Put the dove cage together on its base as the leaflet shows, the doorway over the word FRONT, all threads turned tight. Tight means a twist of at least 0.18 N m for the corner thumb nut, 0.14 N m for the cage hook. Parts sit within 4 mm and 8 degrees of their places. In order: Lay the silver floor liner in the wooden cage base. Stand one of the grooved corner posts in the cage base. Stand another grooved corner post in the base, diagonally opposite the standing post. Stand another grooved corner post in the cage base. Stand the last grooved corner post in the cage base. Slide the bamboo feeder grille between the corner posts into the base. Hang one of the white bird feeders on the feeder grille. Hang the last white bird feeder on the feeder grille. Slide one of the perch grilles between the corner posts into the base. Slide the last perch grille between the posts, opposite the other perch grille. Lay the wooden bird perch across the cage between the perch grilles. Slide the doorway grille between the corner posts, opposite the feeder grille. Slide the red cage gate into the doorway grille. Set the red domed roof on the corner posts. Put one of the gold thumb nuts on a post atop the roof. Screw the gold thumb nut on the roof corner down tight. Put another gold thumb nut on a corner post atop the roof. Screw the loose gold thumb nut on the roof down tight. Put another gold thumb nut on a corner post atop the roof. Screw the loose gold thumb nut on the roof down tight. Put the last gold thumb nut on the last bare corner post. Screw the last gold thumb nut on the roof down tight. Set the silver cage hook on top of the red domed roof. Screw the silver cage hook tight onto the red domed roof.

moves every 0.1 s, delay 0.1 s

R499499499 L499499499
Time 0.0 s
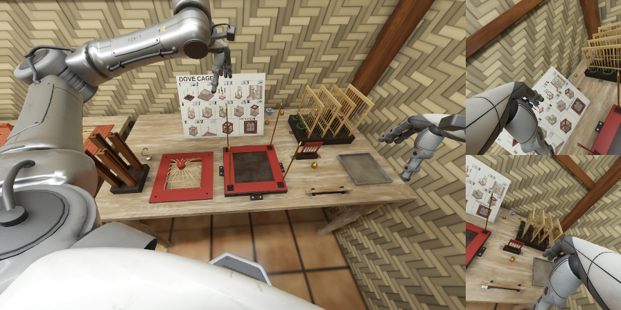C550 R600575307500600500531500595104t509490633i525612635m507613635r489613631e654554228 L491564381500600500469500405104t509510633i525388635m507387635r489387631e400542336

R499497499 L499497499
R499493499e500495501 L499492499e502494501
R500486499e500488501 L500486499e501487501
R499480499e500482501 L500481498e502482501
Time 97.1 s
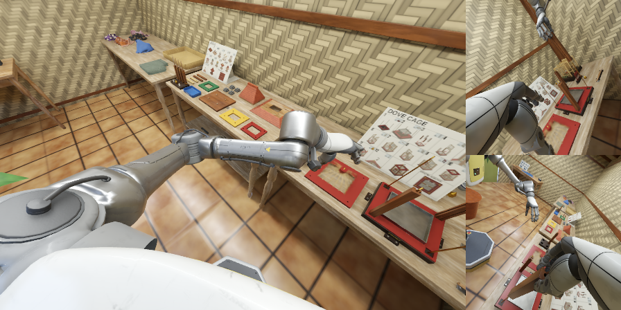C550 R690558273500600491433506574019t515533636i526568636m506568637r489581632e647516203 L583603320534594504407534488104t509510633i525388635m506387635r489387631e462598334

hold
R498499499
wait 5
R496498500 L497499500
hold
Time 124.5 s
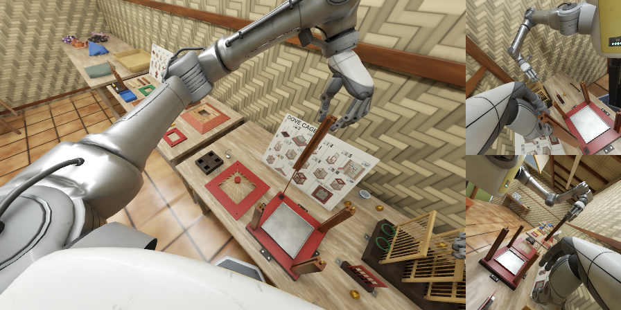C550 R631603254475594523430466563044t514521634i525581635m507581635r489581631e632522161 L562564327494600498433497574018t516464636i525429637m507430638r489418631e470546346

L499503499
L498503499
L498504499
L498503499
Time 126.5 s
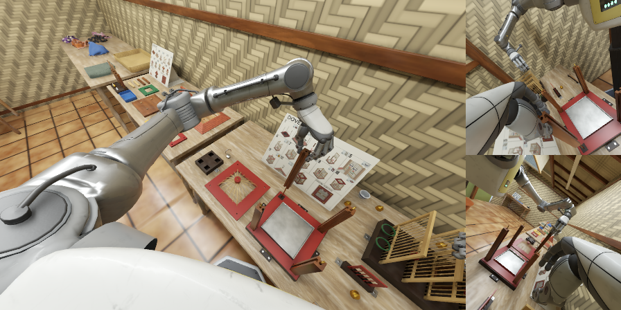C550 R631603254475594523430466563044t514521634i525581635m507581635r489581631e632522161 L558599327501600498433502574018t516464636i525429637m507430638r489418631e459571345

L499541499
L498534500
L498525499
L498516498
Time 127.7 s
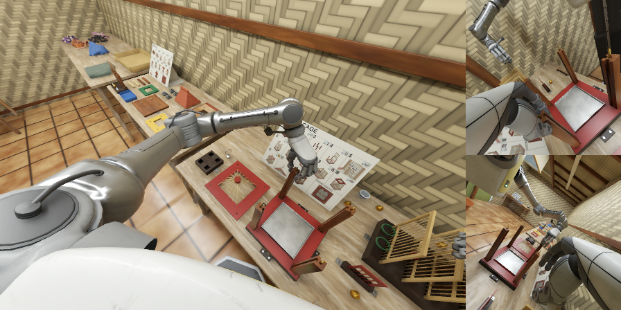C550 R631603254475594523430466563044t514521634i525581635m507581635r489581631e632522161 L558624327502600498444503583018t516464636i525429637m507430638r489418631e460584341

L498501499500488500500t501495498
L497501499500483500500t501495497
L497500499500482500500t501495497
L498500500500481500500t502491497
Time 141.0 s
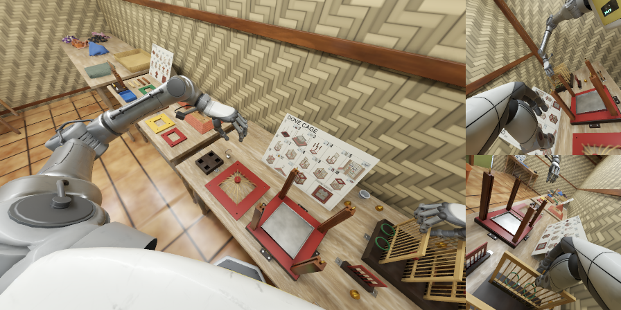C550 R649629277500600500432500573000t517541635i524558635m505558634r489579632e649525196 L500603351533594490410534527044t514480634i525419636m506419635r489418631e389582322

R497489501
R497479501
R497470501
R496467500t501504498i500502501m501502502
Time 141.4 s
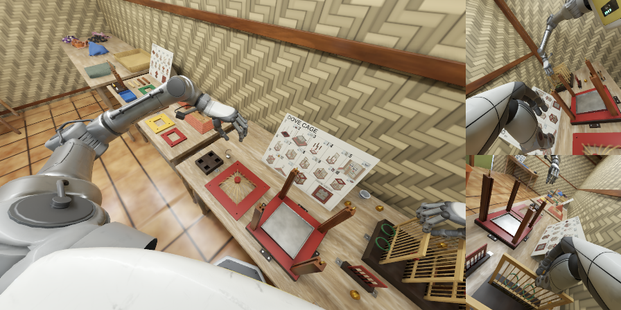C550 R649626277500600500432500573000t518545634i524554633m505554632r489579632e648524193 L500603351533594490410534527044t514480634i525419636m506419635r489418631e388582322

R498464500t500501499
R500461499
R500473499
hold
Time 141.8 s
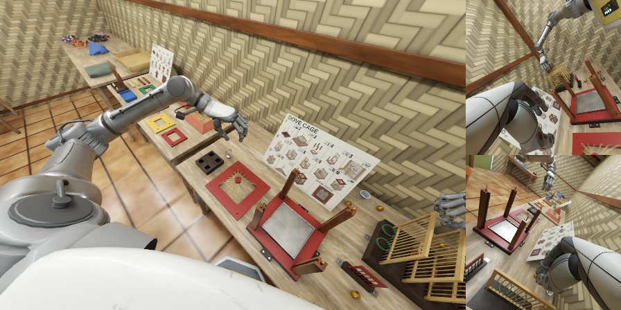C550 R649610277500600500432500573000t518546633i524558634m506555633r489579632e646520187 L501603351533594490410534527044t514480634i525419636m506419635r489418631e389582322

hold
R500506499t499495501i501503501m500505502r500494500
R501512498t498491501i501506501m500508502r500488500
R501518498t498489501i500509501m500510501
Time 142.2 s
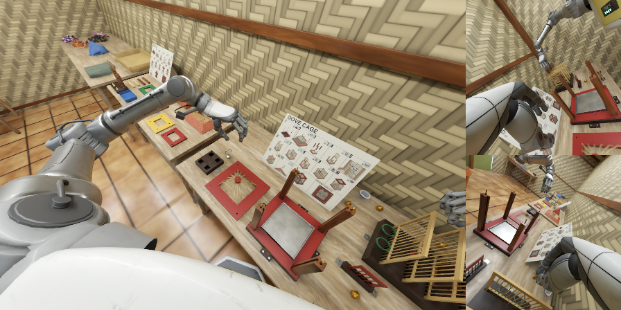C550 R649610277500600500432500573000t517544634i525559635m506559635r489576632e646521187 L501603351533594490410534527044t514480634i525419636m506419635r489418631e389582322

R502521497t498489500i500510500m500510500r500498499
R502517498
R501512498
R500506499
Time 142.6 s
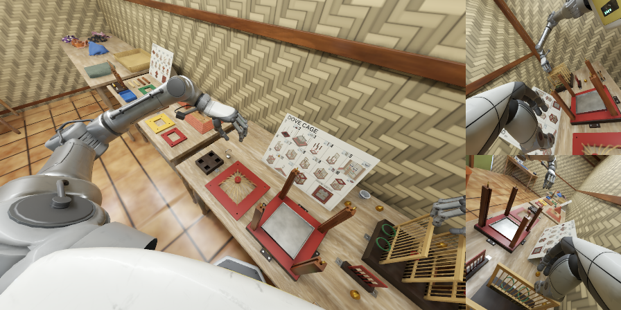C550 R650617277500600500432500573021t516532634i525569635m506569635r489570631e647522190 L500603351533594490410534527044t514480634i525419636m506419635r489418631e389582322

R499501499
hold
hold
hold
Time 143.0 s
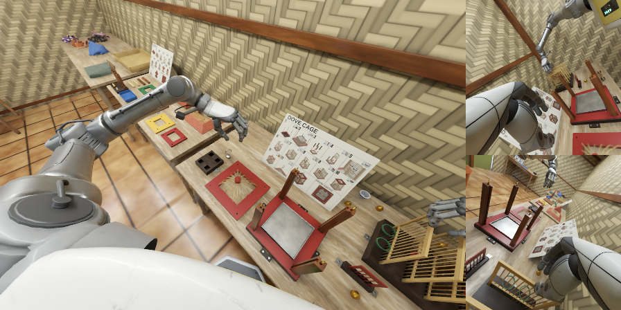C550 R651619277500600500432500573023t515531634i525570635m506570635r489571631e647522190 L500603351533594490410534527044t514480634i525419636m506419635r489418631e389582322

R499499499500501500500
hold
hold
hold
R498506498500499500500
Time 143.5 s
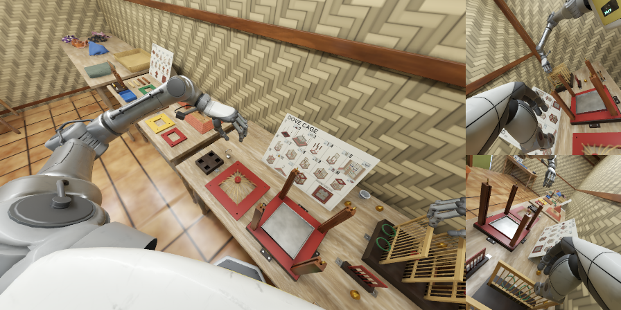C550 R651619276500600500433500574023t515531634i525570635m506570635r489571631e647522190 L500603351533594490410534527044t514480634i525419636m506419635r489418631e389582322

R499513497
R499517497
R499517498
R499514499
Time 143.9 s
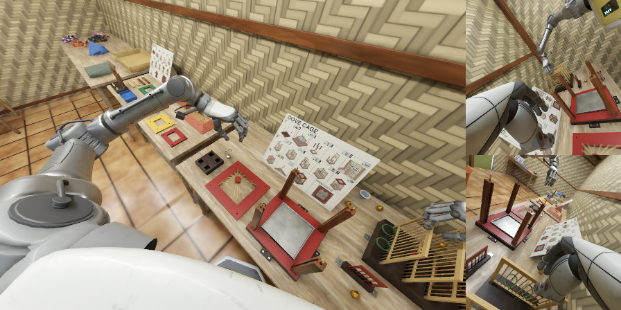C550 R651624276499600500432500573023t515531634i525570635m506570635r489571631e648523192 L501603351533594490410534527044t514480634i525419636m506419635r489418631e389582322

R499510499
R499505499500499499500
hold
hold
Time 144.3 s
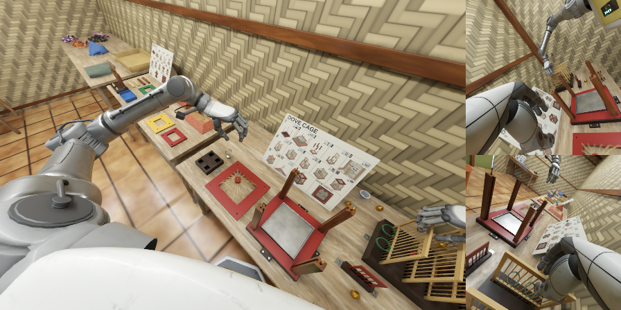C550 R651629276500600500432500573023t515531634i525570635m506570635r489571631e649525195 L500603351533594490410534527044t514480634i525419636m506419635r489418631e389582322

hold
Rt502515499i501494500m500493500r500508500
hold
Rt503515498i500494500m500492500
Ri499494500m500491498
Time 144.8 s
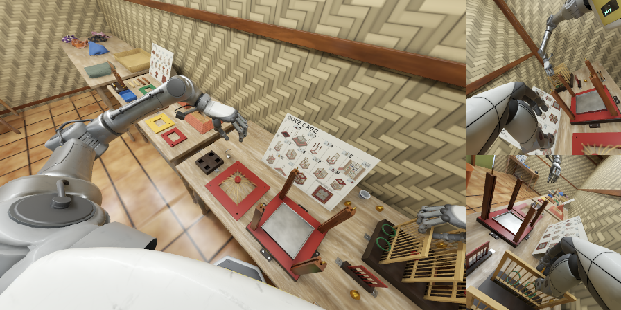C550 R651629276500600500432500573008t517541633i526566635m506565635r489578631e649525195 L500603351533594490410534527044t514480634i525419636m506419635r489418631e389582322

Rt501508498i499493499m500491497
Rt502511497i499493499m500490496
Rt503516495i499492498m500489496
Rt504520493i498491498m499489495
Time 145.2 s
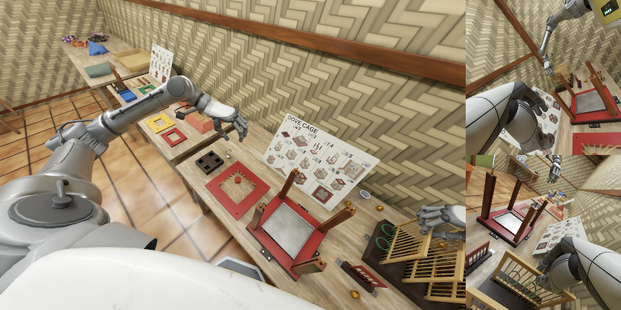C550 R651629276500600500432500573001t517544634i526562636m507561636r489579631e649525195 L500603351533594490410534527044t514480634i525419636m506419635r489418631e389582322

Rt505523491m499488494
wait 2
R499490499
R499479499
R498472499
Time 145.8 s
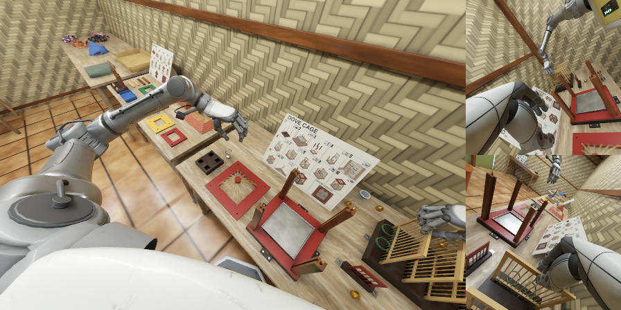C550 R651628276500600500432500573001t518545634i525562637m508562636r489579631e649524194 L500603351533594490410534527044t514480634i525419636m506419635r489418631e389582322

R498469499
R499465499
R499459500
R499453500
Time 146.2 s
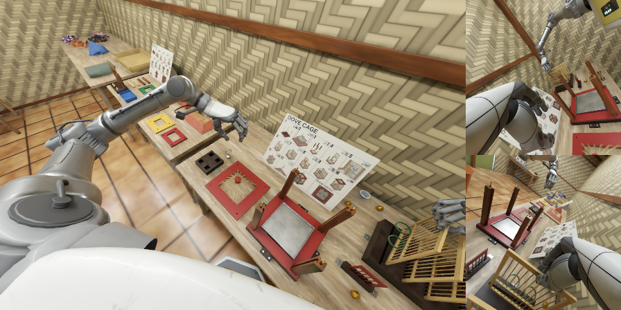C550 R651612276500600500432500573000t518546634i525563637m508562636r489579631e645520186 L500603351533594490410534527044t514480634i525419636m506419635r489418631e389582322

R499448500
R499446499
R499447499
R499449500
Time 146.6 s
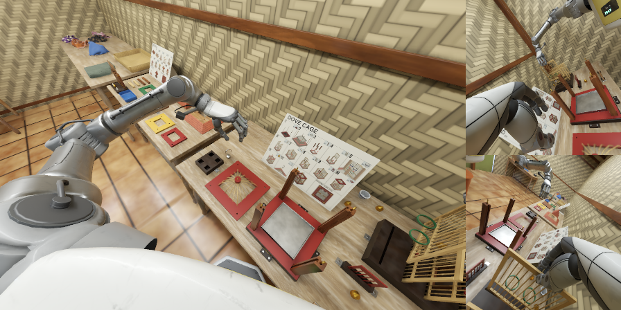C550 R651593276501600500432500573000t518546634i525563637m508562636r489579631e642518181 L501603351533594490410534527044t514480634i525419636m506419635r489418631e389582322

R499454500e499502496
R499464500
R499474500
R499486500
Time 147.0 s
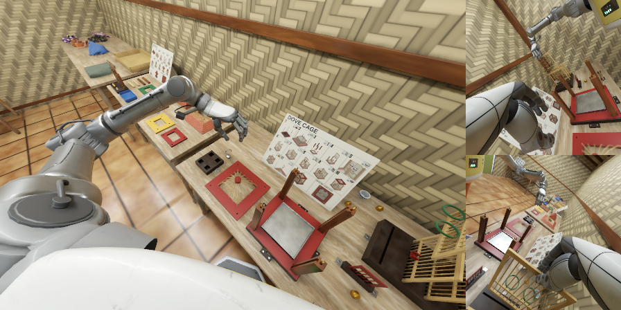C550 R651574276501600500432500573000t518546634i525563637m508562636r489579631e641518178 L501603351533594490410534527044t514480634i525419636m506419635r489418631e389582322

hold
hold
hold
hold
